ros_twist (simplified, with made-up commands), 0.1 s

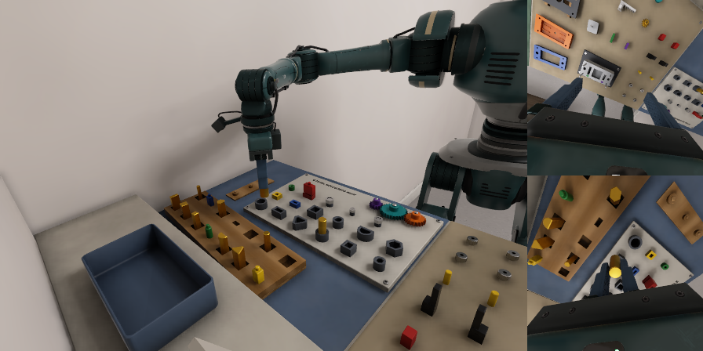R 484 -461 115, 0 -1 -100, -80 -60 0, 20. L 523 98 271, 0 0 -100, 0 -100 0, 110. Base. Camera 959 -111 420, -72 -53 -44, -56 83 -8

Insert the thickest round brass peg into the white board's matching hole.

right_twist: {linear: {x: -0.115, y: -0.127, z: -0.077}, angular: {x: 0.00, y: 0.00, z: 0.00}}
right_gripper: {position: 0.011}
left_twist: {linear: {x: 0.000, y: 0.000, z: 0.000}, angular: {x: 0.00, y: 0.00, z: 0.00}}
left_gripper: {position: 0.110}
cmd_vel: {linear: {x: 0.000, y: 0.000}, angular: {z: 0.00}}
